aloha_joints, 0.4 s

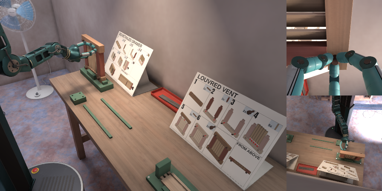R joints -62 -2 93 -10 -38 51, 389 394 253, 86 51 -4, 28 -41 87, 8, tips 0 -11 151, 12 7 151, -11 6 151. Torso joints 820. Base. Camera 573 -859 737, 7 83 -55, 100 -9 -1
[-1.078, -0.042, 1.631, -0.181, -0.658, 0.888, 0.06, 0.000, -0.011, 0.151, 0.012, 0.007, 0.151, -0.011, 0.006, 0.151, 0.820, 0.000, 0.000, 0.000]

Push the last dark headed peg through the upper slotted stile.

[-1.056, -0.009, 1.592, -0.153, -0.650, 0.856, 0.19, 0.001, 0.016, 0.132, -0.021, -0.016, 0.120, 0.022, -0.013, 0.122, 0.820, 0.000, 0.000, 0.000]
